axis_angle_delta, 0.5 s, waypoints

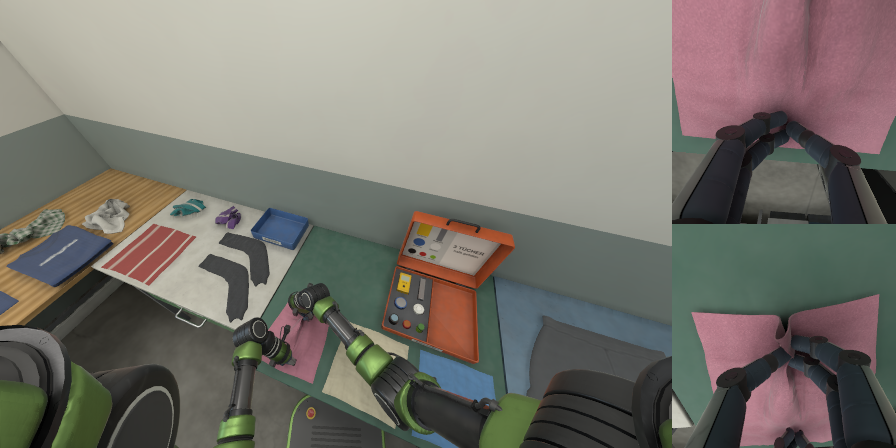R 442 149 21, 0 -1 -100, -30 -95 1, 0, tips 0 0 143, 12 15 144, -12 10 146. L 280 199 18, 0 2 -100, -30 -95 -2, 0, tips 0 11 146, 12 -5 147, -12 0 147. Base. Camera 111 5 950, 67 3 -74, 4 -100 0

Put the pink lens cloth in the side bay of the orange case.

right position: 0.0 0.0 2.0; rotation: 0.67 -0.25 -0.70 1.0; gripper: 0.0; thumb: 0.0 1.7 -1.1; index: 0.0 -0.7 -0.3; middle: 0.0 -2.0 -0.9
left position: 0.0 0.0 1.4; rotation: -0.94 -0.33 0.01 0.1; thumb: 0.0 -0.9 -0.1; index: 0.0 0.2 -0.1; middle: 0.0 0.3 -0.1
base: 0.0 0.0 0.0
